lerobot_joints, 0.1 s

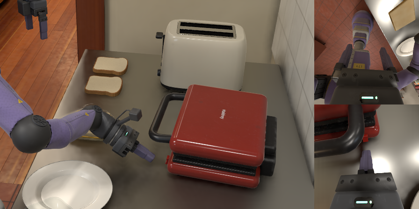R joints 7 71 -28 106 0 -73 -80, 356 -446 28, 51 -71 -49, -82 -58 0, 0. L joints 121 9 -84 95 119 -97 90, 274 -46 253, 0 0 -100, 0 -100 0, 68. Torso joints 416. Camera -310 -1195 819, 57 63 -53, 76 -65 5
{"right_j1.pos": 7.0, "right_j2.pos": 71.1, "right_j3.pos": -28.1, "right_j4.pos": 106.1, "right_j5.pos": 0.1, "right_j6.pos": -73.5, "right_j7.pos": -79.8, "right_grip.pos": 0, "left_j1.pos": 121.3, "left_j2.pos": 9.2, "left_j3.pos": -83.7, "left_j4.pos": 95.5, "left_j5.pos": 118.6, "left_j6.pos": -97.2, "left_j7.pos": 89.7, "left_grip.pos": 100, "t1.pos": 415.9}

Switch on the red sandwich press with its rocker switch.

{"right_j1.pos": 6.6, "right_j2.pos": 71.5, "right_j3.pos": -27.9, "right_j4.pos": 106.7, "right_j5.pos": 0.3, "right_j6.pos": -73.7, "right_j7.pos": -79.4, "right_grip.pos": 0, "left_j1.pos": 121.3, "left_j2.pos": 9.2, "left_j3.pos": -83.7, "left_j4.pos": 95.5, "left_j5.pos": 118.6, "left_j6.pos": -97.2, "left_j7.pos": 89.7, "left_grip.pos": 100, "t1.pos": 415.9}
